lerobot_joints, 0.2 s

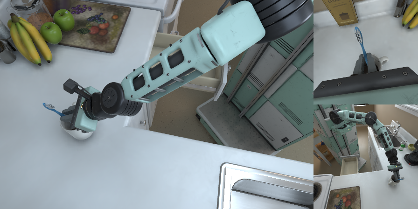R joints -18 84 -37 57 131 -14 -73, 1012 -212 307, 65 -50 -57, -61 -79 1, 11. Torso joints 922. Camera 916 135 861, -23 -38 -90, -84 54 -1
{"j1.pos": -18.2, "j2.pos": 84.1, "j3.pos": -37.1, "j4.pos": 56.9, "j5.pos": 131.0, "j6.pos": -13.6, "j7.pos": -72.8, "grip.pos": 10, "t1.pos": 922.1}

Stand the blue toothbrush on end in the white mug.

{"j1.pos": -18.2, "j2.pos": 86.1, "j3.pos": -38.4, "j4.pos": 55.3, "j5.pos": 133.6, "j6.pos": -13.3, "j7.pos": -73.6, "grip.pos": 0, "t1.pos": 923.7}
